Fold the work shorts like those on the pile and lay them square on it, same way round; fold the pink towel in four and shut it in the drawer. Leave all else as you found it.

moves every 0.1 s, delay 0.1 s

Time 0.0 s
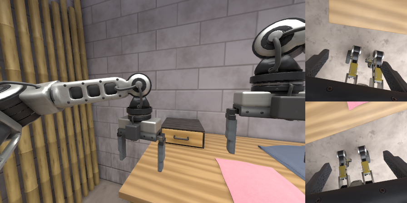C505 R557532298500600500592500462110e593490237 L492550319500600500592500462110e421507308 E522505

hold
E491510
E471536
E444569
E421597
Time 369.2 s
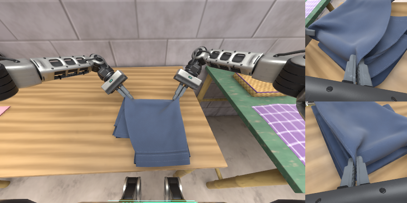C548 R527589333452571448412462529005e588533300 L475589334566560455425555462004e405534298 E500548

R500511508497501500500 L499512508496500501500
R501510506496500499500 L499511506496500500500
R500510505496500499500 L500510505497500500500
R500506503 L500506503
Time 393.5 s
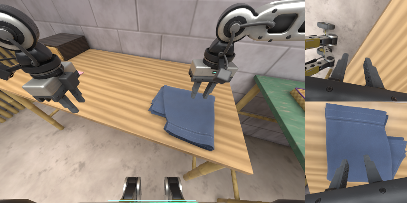C548 R543567317500600500400500505033e605504282 L438567306500600500502500600033e379509264 E500548

B487499581
B487499583
B487499585
B486499586
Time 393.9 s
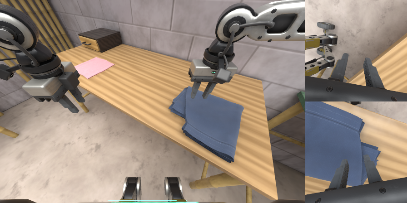C548 R543567317500600500400500505033e605504282 L438567306500600500502500600033e379509264 E500548

B486499586
B486499586
L500500500 B486499586
B486499585
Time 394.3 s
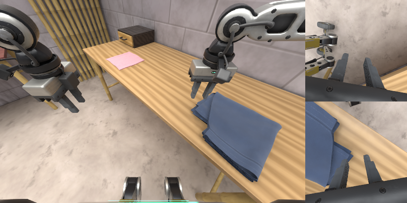C548 R543567317500600500400500505033e605504282 L438567306500600500502500600033e379509264 E500548

B487499583
B487499580
B488499578
B488499575
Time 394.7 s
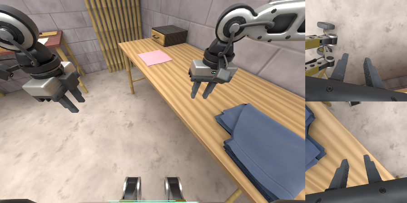C548 R543567317500600500400500505033e605504282 L438567306500600500502500600033e379509264 E500548

B489499571
B489499567
B490499563
B491500558
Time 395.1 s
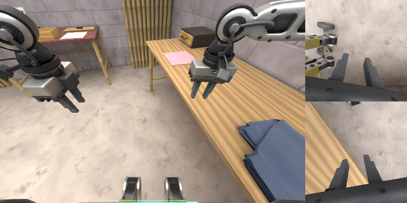C548 R543567317500600500400500505033e605504282 L438567306500600500502500600033e379509264 E500548

B492500552
B492500546
B493499540
L501500500 B494500534
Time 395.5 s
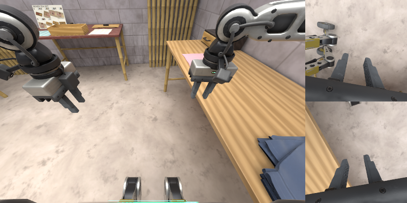C548 R543567317500600500400500505033e605504282 L438567306500600500502500600033e379509264 E500548

R501500500 B496500528
B497500522
B498500515
R501500500 L501500501 B498500508
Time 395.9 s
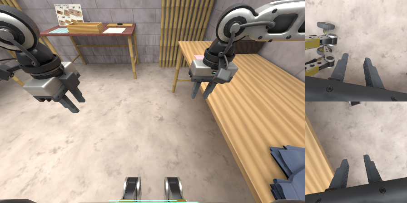C548 R543567317500600500400500505033e606504282 L438567306500600500502500600033e379509265 E500548

B501500502
B505500500
B510500500
B515500500
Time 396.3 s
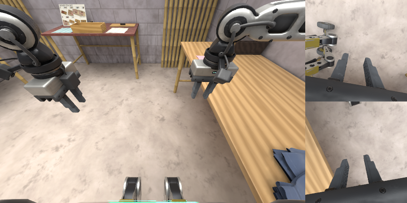C548 R543567317500600500400500505033e606504282 L438567306500600500502500600033e379509265 E500548

R500500500 B521500500
L500500500 B526500500
B531500500
B536500500
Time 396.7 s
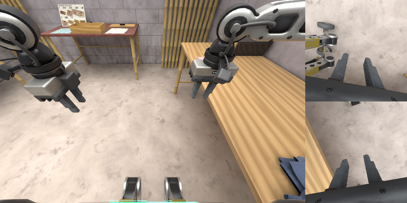C548 R543567317500600500400500505033e606504282 L438567306500600500502500600033e379509265 E500548

B541500501
B546500501
B550500500
B553500500
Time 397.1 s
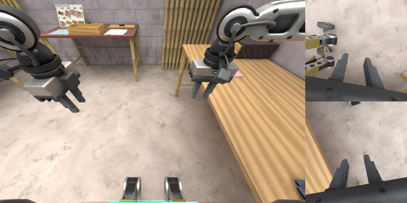C548 R543567317500600500400500505033e606504282 L438567306500600500502500600033e379509265 E500548

B557500500
B560500500
B564500500
B566500501
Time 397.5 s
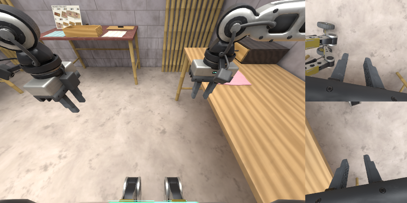C548 R543567317500600500400500505033e606504282 L438567306500600500502500600033e379509265 E500548

B569500501
B571500500
B573500500
B574500500
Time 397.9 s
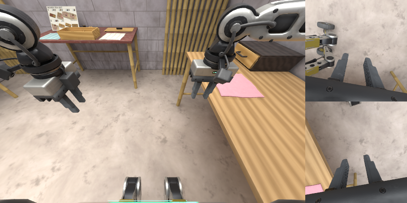C548 R543567317500600500400500505033e606504282 L438567306500600500502500600033e379509265 E500548

B575500501
B576500501
B576500501
B576500500
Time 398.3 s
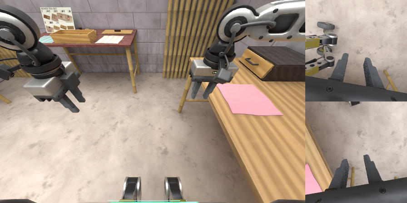C548 R543567317500600500400500505033e606504282 L438567306500600500502500600033e379509265 E500548

B575500500
B574500500
B573500500
B572500500
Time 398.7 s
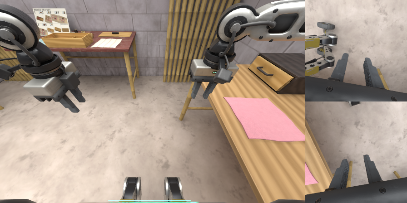C548 R543567317500600500400500505033e606504282 L438567306500600500502500600033e379509265 E500548

B570500501
B567500501
B564500500
B561500500
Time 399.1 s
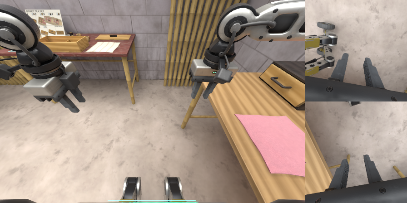C548 R543567317500600500400500505033e606504282 L438567306500600500502500600033e379509265 E500548

B557500500
B554500501
B550500500
B546500500
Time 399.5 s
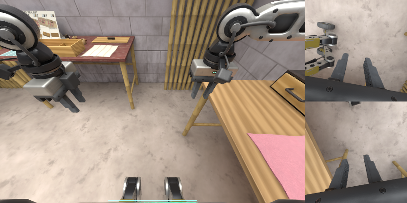C548 R543567317500600500400500505033e606504282 L438567306500600500502500600033e379509265 E500548

B541500500
B536500501
B532500500
B527500500
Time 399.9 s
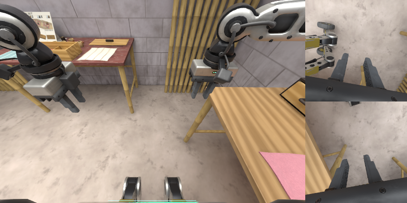C548 R543567317500600500400500505033e606504282 L438567306500600500502500600033e379509265 E500548

B522500500
B516500500
B511500500
B505500500
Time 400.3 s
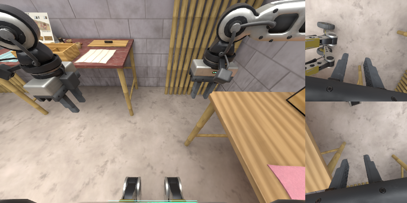C548 R543567317500600500400500505033e606504282 L438567306500600500502500600033e379509265 E500548

B502500498
B501500494
B503500487
B505500479
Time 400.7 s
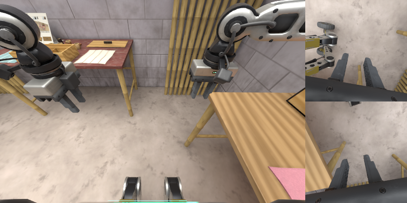C548 R543567317500600500400500505033e606504282 L438567306500600500502500600033e379509265 E500548

R501500500500501500500 B507500472
B508500466
L501500501 B509500460
B510500453
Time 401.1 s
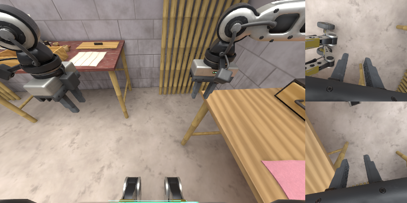C548 R543567317500600500400500506033e606504282 L438567306500600500502500600033e379509265 E500548

B511499447
B512499442
B513499438
B514499433
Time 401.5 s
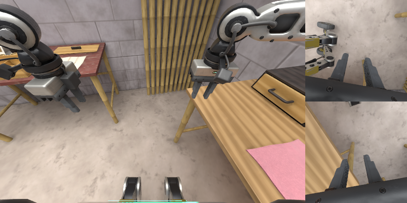C548 R543567317500600500400500506033e606504281 L438567306500600500502500600033e379509265 E500548

B516499428
R501500500 B517499424
B517499422
B517499419
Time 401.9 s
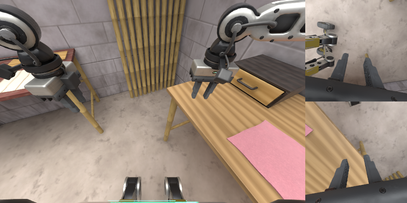C548 R543567317500600500400500506033e606504281 L438567306500600500502500600033e379509265 E500548

B517499417
B518498415
B519498414
L501500500 B519499414
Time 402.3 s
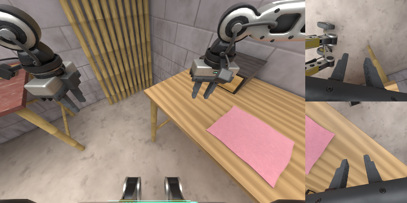C548 R543567317500600500400500506033e606504281 L438567306500600500502500600033e379509265 E500548

L501500500500501500500 B518499414
R500500499 L500500500 B518499415
B518498416
B518498418
